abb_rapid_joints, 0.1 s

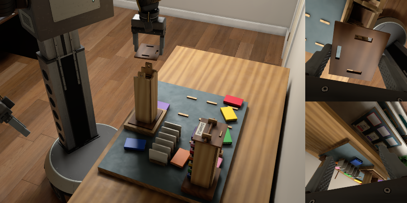R joints 64 90 -81 128 -39 -5 32, 420 -403 1006, 46 40 -79, -88 11 -45, 77. L joints 122 10 -112 103 -67 28 -52, 489 73 1152, 0 -1 -100, -81 -58 1, 81. Torso joints 816. Base. Camera 1267 -574 1756, -58 50 -64, 65 76 0
T_ROB_R: MoveAbsJ [64.4,90.0,-81.3,127.5,-39.1,-5.2,31.5], vmax, fine, tool0;
T_ROB_R: g_MoveTo 76.9;
T_ROB_L: MoveAbsJ [122.4,9.6,-111.8,102.9,-66.9,27.9,-51.5], vmax, fine, tool0;
T_ROB_L: g_MoveTo 80.9;
Set_torso [815.6];
Set_base [0.0,0.0,0.0];

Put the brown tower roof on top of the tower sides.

T_ROB_R: MoveAbsJ [64.4,90.0,-81.3,127.6,-39.1,-5.2,31.6], vmax, fine, tool0;
T_ROB_L: MoveAbsJ [120.2,4.0,-113.9,95.2,-65.8,28.0,-59.7], vmax, fine, tool0;
T_ROB_L: g_MoveTo 71.4;
